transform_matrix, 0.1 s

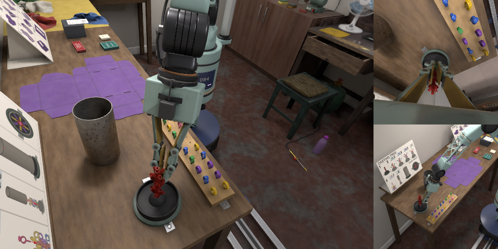R 717 -544 93, 24 -24 -94, 71 70 0, 9. Base. Camera 1030 -699 579, -61 42 -67, 49 87 8
matrix: -0.661 0.712 0.238 0.717 0.670 0.702 -0.240 -0.544 -0.338 0.001 -0.941 0.093; gripper: 0.009
base: 0.000 0.000 0.000

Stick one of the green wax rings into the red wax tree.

matrix: -0.660 0.711 0.241 0.718 0.669 0.703 -0.243 -0.545 -0.342 0.001 -0.940 0.091; gripper: 0.000
